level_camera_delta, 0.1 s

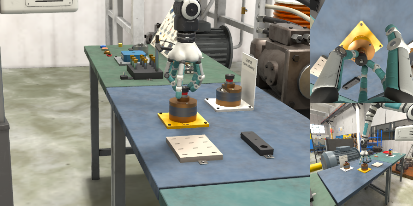R 102 427 1600, 0 100 0, 100 0 7, 33, tips 0 -25 146, 90 -29 145, 12 18 144, -7 26 145, -89 -29 145. Base. Camera 542, 1 29 96, 100 -2 0

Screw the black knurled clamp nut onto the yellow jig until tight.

R498501500500500500501t500497501i523492484m503503502r494492501l476493484 B500500500
